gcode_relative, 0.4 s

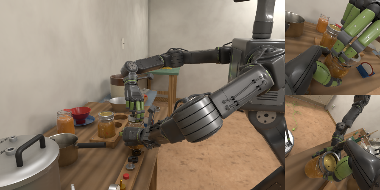R 491 50 145, 4 12 -99, -50 86 9, 66, tips 15 5 125, 23 86 125, 6 86 125, -10 43 56, -22 42 51. L 491 55 64, 1 -87 -50, -100 -1 0, 72, tips 15 -3 125, 24 -90 126, 7 -90 125, -10 -43 56, -22 -41 51. Base. Camera 284 928 500, 19 -94 -27, -98 -20 1

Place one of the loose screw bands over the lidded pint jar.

T1 G91 G1 X0.5 Y0.5 Z-4.0 A-5.2 B1.3 C0.0 S50.7
T2 G91 G1 X0.0 Y0.0 Z0.0 A0.0 B0.0 C0.0 S56.8
